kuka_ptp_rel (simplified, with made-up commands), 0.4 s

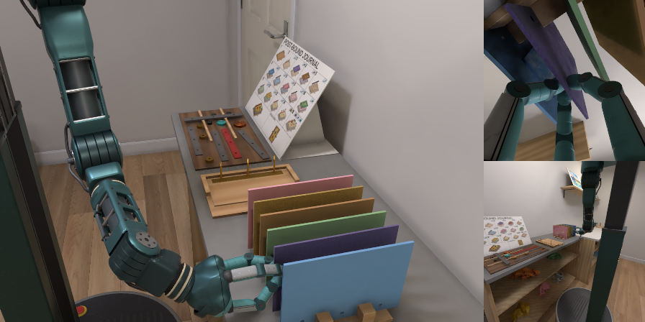R joints 77 21 64 53 -58 -110, 405 -438 103, 100 0 1, -1 50 87, 0, tips 0 -6 149, 10 6 152, -5 3 151. Torso joints 691. Base. Camera 212 -948 630, 21 84 -49, 97 -25 0

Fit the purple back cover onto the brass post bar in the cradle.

PTP_REL {A1 0.24, A2 -0.04, A3 0.32, A4 -0.06, A5 -0.36, A6 0.08}
GRIP(36.5)
